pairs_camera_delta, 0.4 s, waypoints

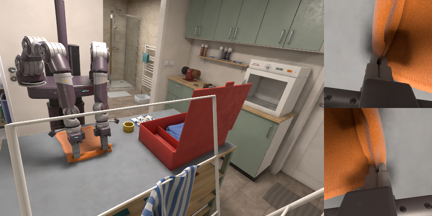R -429 237 827, 2 98 20, 62 14 -77, 5. L -319 218 913, 1 98 21, -63 -15 76, 6. Base. Camera 1462, 13 -92 -38

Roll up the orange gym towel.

R: position x=-10 y=-8 z=+9 rotation rx=-4.6 ry=+0.7 rz=-3.5 grip=-5 | L: position x=-8 y=-8 z=+8 rotation rx=-5.0 ry=+0.7 rz=-3.9 grip=+1 | base forward=+0 left=+0 turn_left=+0.0
